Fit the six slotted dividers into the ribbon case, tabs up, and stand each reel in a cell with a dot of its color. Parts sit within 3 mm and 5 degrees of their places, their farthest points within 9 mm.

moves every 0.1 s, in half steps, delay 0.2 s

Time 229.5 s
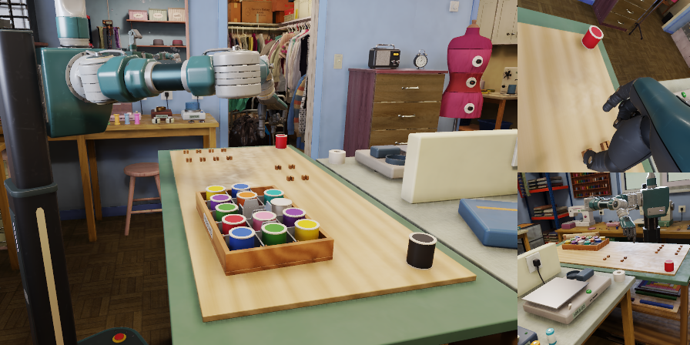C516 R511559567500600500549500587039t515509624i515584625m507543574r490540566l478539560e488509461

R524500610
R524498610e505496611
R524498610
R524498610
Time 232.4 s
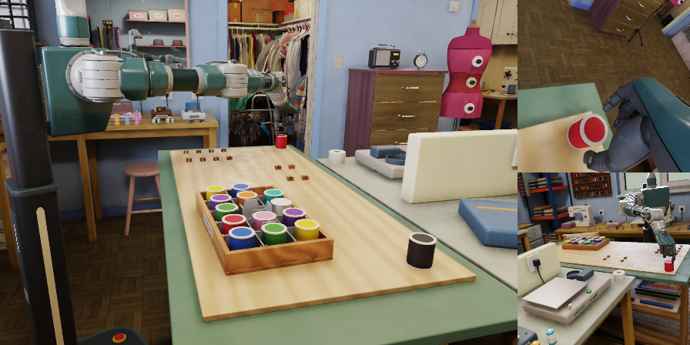C516 R526572633500600500551500586039t515509624i515584625m507543574r490540566l478539560e480517536

R496502499
hold
hold
R496500499t500505500i500494500
R496502499t500511500i500489500
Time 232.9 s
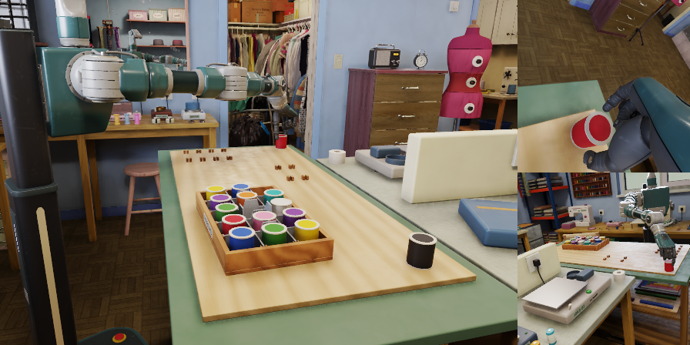C516 R526574633500600500551500586039t515509624i515584625m507543574r490540566l478539560e480519537

Rt500511500i500489500
Rt500502500i500497500
Rt500507499i501492499m500500498r500501498l501501498
Rt501515497i502485497m500500497r500500497
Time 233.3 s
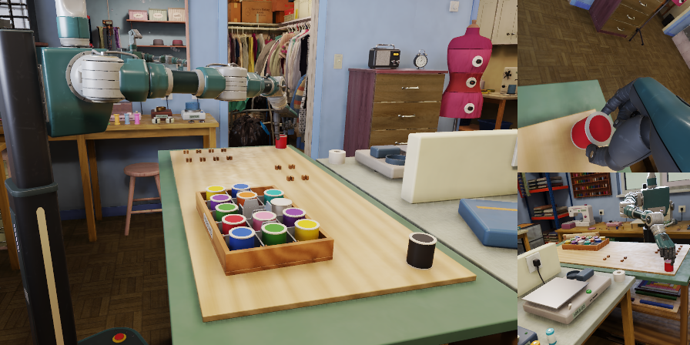C516 R526575633500600500551500586027t515518625i515575626m507543574r490540566l478539560e480520537

Rt502519496i503482496m500500497r500500497l501500497
R496494497m500500497r500500497l501500497
R496470497t502520496i502479495m500500497r500500497
R494440497m500500497r500500497l500500498
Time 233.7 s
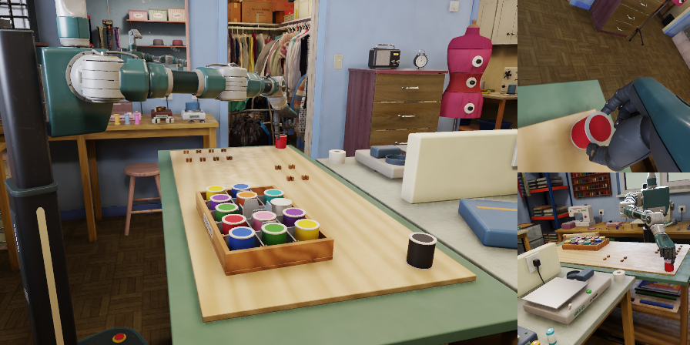C516 R526575633500600500551500586024t515519624i516574625m507543571r490540563l479539557e480520537

R493412484500498500500m500500497r500500497l500500498
R492404464
R492418432m500500497r500501497l500501498e540454424
R486446406e545462394
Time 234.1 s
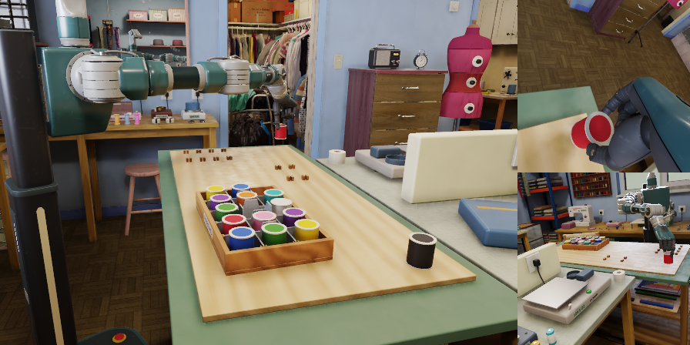C516 R526562631500600500551500586025t515519624i515574625m507543567r490540560l479540554e481515534

R485472388t501519496i502481496m500501498l500501498
R483486385
R481496385498498502500m500501498r500501499l500501499
R481500385t502518496i503482496l500501499
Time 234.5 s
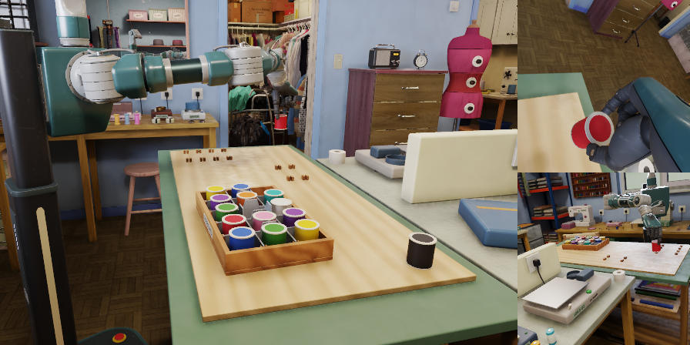C516 R523552611501600501551499586025t515519624i515574625m507544564r490541557l478541552e490506513

R482502383t502517496m500501499r500501499e504502383
R484500383i502483496r499501499e496504384
R484500383t501517497e488508384
R484500383500498502500t502519496i502481495r500501500e480508391
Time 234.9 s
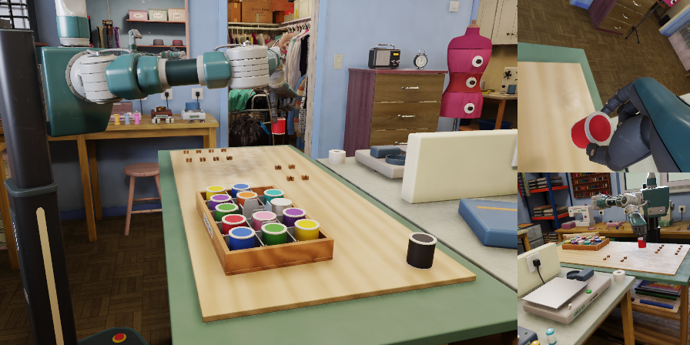C516 R520552587501600500550500587025t515519624i516574625m507545562r490542556l478542551e493506488

R483500385
R483500385
R481500385t501521495i502480495
R482500383498498500500
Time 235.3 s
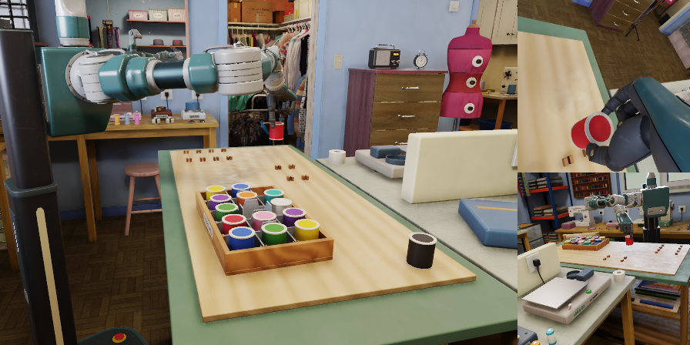C516 R517552563500600501549499587026t516519624i515573625m507545563r490543556l478542551e489508464

R483498385
R483498385
R483498385500498502500
R483498385
